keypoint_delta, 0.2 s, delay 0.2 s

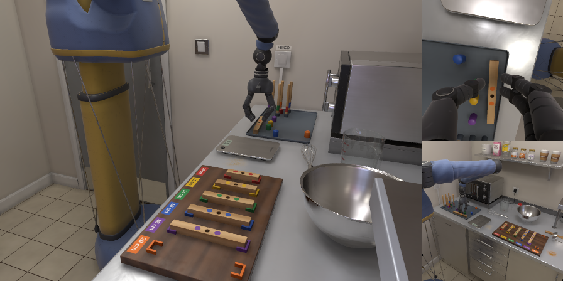R 210 428 1334, 0 100 1, -95 -1 31, 30, tips 0 -27 177, 15 25 178, -15 25 178. Base. Camera 498, 0 38 93, 100 0 0

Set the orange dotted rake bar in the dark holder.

R501537501476500506524500490t500510500i500493500m500492500 B500500500
